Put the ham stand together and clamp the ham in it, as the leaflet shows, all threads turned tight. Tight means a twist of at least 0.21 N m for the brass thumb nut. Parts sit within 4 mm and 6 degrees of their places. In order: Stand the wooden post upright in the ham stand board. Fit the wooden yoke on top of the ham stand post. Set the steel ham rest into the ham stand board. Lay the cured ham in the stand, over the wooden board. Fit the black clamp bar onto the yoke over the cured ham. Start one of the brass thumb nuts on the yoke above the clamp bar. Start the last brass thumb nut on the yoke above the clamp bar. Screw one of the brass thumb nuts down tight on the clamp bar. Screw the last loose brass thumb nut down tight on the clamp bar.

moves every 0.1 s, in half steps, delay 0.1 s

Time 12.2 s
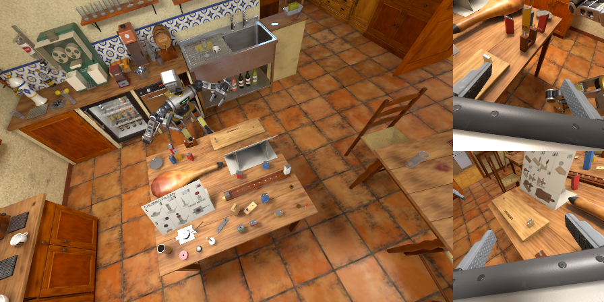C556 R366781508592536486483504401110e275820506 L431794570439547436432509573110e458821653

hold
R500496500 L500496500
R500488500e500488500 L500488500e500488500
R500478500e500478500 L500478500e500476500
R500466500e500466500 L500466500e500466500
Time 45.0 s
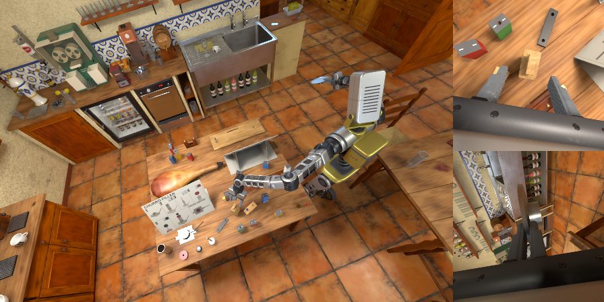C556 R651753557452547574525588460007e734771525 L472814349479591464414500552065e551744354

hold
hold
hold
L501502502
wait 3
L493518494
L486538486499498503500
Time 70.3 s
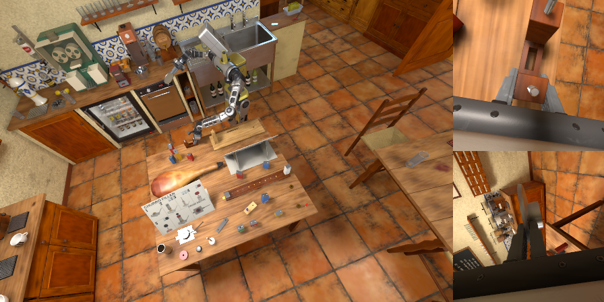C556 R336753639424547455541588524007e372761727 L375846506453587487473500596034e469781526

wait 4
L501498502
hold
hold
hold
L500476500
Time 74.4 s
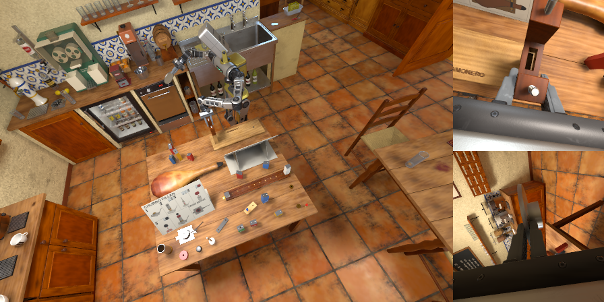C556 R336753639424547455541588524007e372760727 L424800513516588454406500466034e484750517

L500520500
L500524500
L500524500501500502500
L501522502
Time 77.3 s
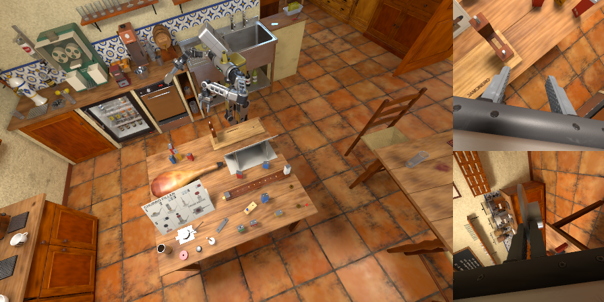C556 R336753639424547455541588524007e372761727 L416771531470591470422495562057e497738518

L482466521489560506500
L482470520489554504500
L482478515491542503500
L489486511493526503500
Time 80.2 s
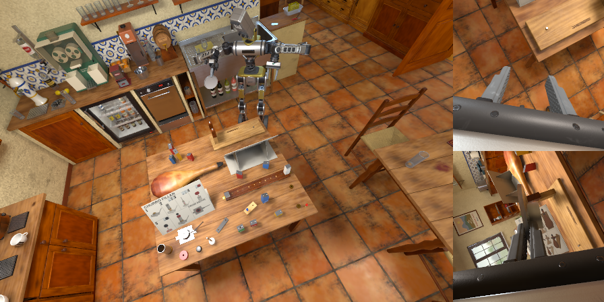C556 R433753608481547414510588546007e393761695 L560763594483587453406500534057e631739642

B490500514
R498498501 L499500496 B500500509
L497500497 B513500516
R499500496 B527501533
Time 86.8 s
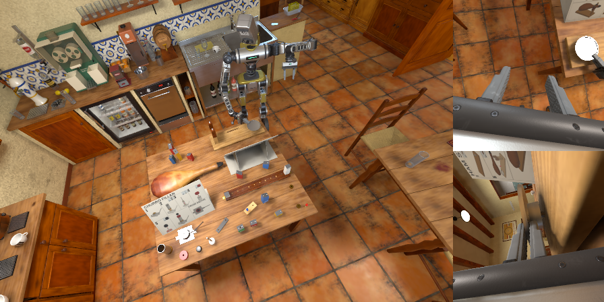C556 R507841543576505435496600503007e447819646 L592763584498587450400500505057e647738654

R500494500
hold
R500494500
hold
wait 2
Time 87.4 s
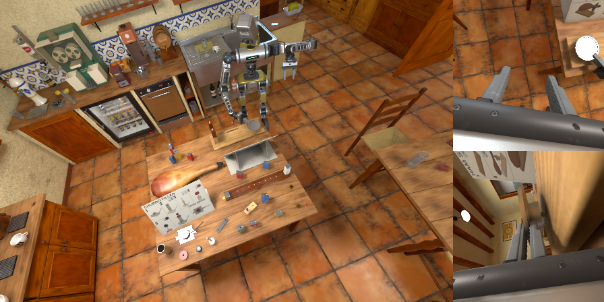C556 R507840543576505435496600503007e447819646 L592763584498587450400500505057e647738654

R500496500500500500510
R500494500500500500509
hold
hold
R501502502503500503500
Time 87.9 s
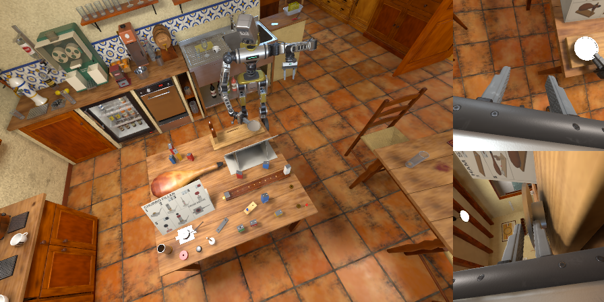C556 R507840543576506435495600504017e446819646 L592763584498587450400500505057e647738654

R499506503507500508500
R487506511507500508500
R476506522505500507500
R464500530
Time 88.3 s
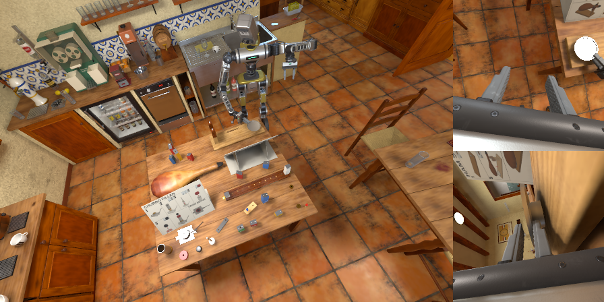C556 R505840544575512435491599508016e440817647 L592763584498587450400500505057e647738654

R458492537
R454472538
R458454535
R467452527e452478526
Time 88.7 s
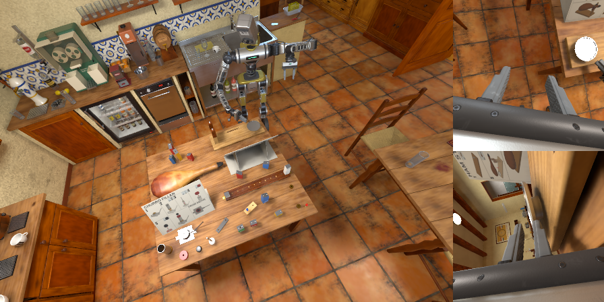C556 R497837552575513435490599508016e429814655 L592763584498587450400500505057e647738654

R480462520
R491478510
hold
hold
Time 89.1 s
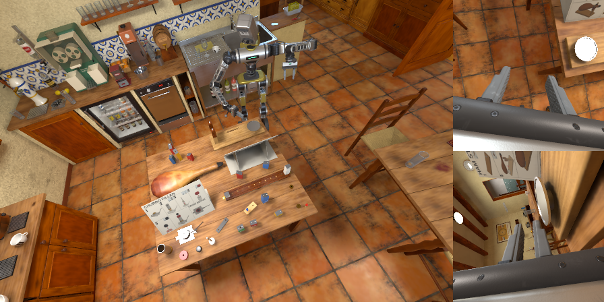C556 R493830556575513435490599508016e424811657 L592763584498587450400500505057e647738654

R500500500
hold
R499496498500498504500
R496486495499494513500
R491470493495490526500
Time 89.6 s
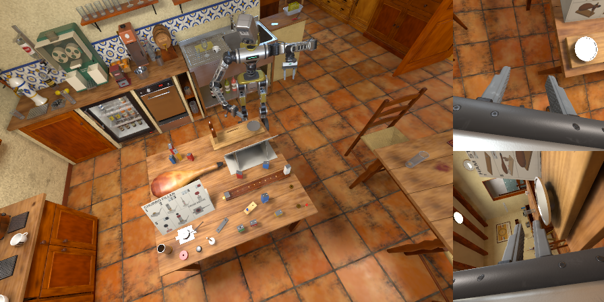C556 R493829555575515436487599508016e422809655 L592763584498587450400500505057e647738654

R485456493492484537500
R476448492491482544500
R466444494491482546500
R461440499490484547500
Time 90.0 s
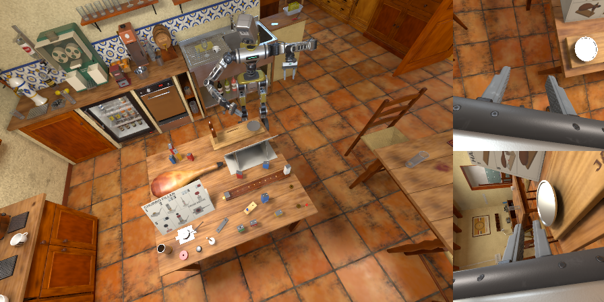C556 R489820554576532443460592499016e408790645 L592763584498587450400500505057e647738654

R456436503488484547500
R453436507490484548500
R452436509490486548500
R454436515491488546500
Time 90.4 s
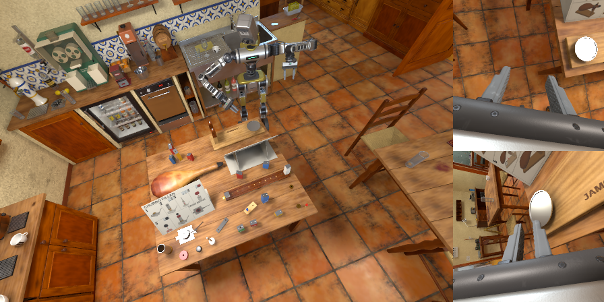C556 R479806555567554448432572487016e402774643 L592763584498587450400500505057e647738654

R458436520491490546500
R464438524493492545500
R470440528495494544500
R476442532499494543500
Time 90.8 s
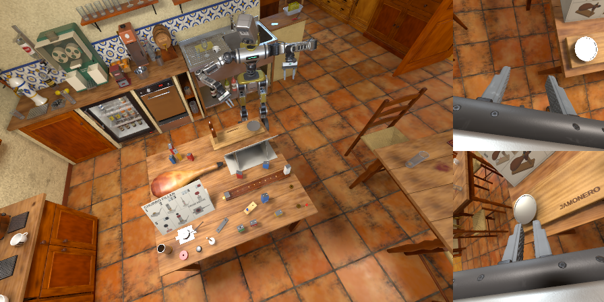C556 R471794558551569448415548479016e399767643 L592763584498587450400500505057e647738654

R484444536500496540500
R494446541502498540500
R502450546504500539500
R508456544504500535500
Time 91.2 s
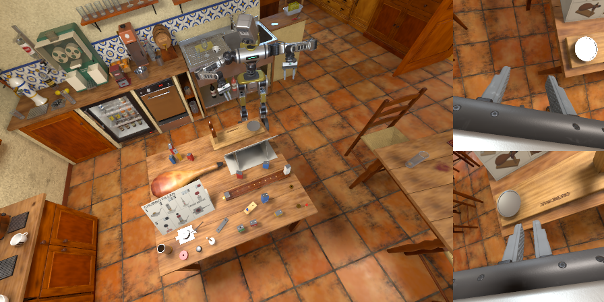C556 R467782566529581449405520476016e400763639 L592763584498587450400500505057e647738654

R509468535505502526500
R508482522504502516500
R506494511
hold
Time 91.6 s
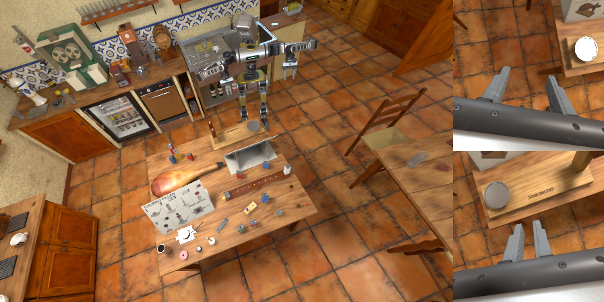C556 R469775574512586451402501478016e405761630 L592763584498587450400500505057e647738654

hold
R500500500
B500500498
B500500493
R500500500 B501500485
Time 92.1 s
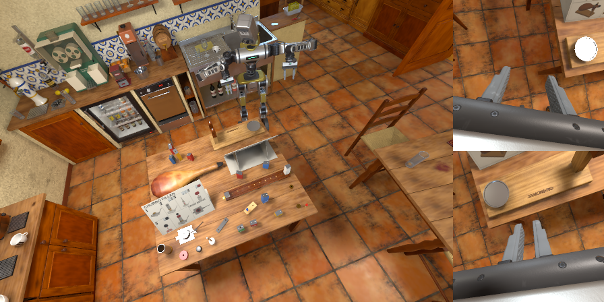C556 R469775574512586451402501478016e405761631 L592763584497587450400500505057e647738653

B502500476
B503500468
L497500499 B503500460
R498500501 B503500453
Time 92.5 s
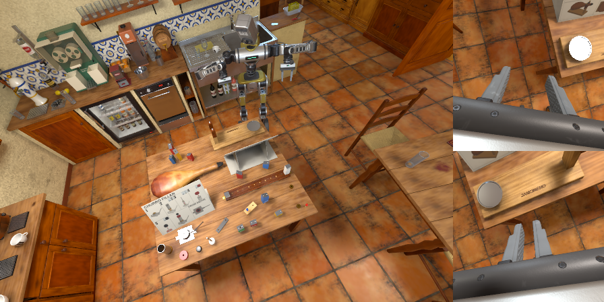C556 R460775578508586450401501486016e400761640 L584763578494587451401500513057e643738641

B504500447
B504500441
L499500498 B505499435
R498500501 B505499429
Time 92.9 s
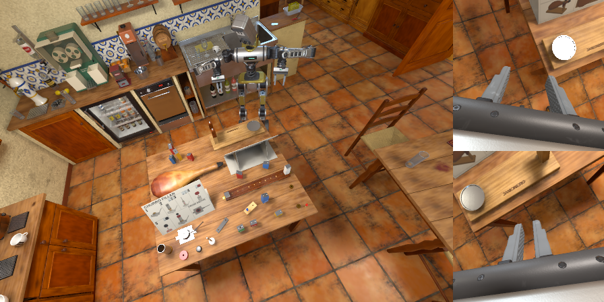C556 R443775588500586450400501502016e394761660 L565763568486587453404500529057e633738619

B506500425
B506500422
B506500419
B506499417
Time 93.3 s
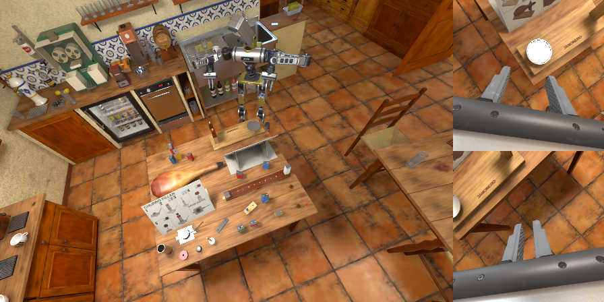C556 R422775606488586451403501525016e391761688 L537763558475587457413500550057e614738593

L498500501 B506499416
B506499416
B506500416
B506500417
